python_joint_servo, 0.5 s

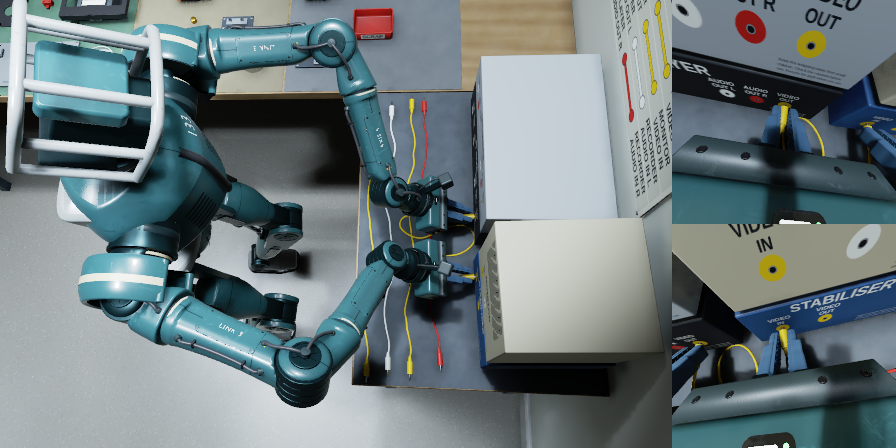R joints 94 24 -125 92 -151 52 106, 617 -117 50, 77 1 -63, 1 -100 0, 11. L joints 92 7 -124 81 36 -56 -73, 620 17 52, 78 -1 -62, -1 -100 1, 11. Torso joints 416. Base. Camera 483 -385 1239, -11 30 -95, 99 4 -10
right.servo_j([1.636, 0.417, -2.189, 1.607, -2.634, 0.899, 1.846])
right.gripper.move(0.011)
left.servo_j([1.608, 0.130, -2.161, 1.420, 0.628, -0.972, -1.270])
left.gripper.move(0.011)
torso.move(0.416)
base.move(0.000, 0.000, 0.000)

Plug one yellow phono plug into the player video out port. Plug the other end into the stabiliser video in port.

right.servo_j([1.639, 0.418, -2.190, 1.599, -2.631, 0.887, 1.845])
right.gripper.move(0.000)
left.servo_j([1.610, 0.128, -2.158, 1.405, 0.639, -0.965, -1.286])
left.gripper.move(0.000)
base.move(0.001, 0.000, 0.000)
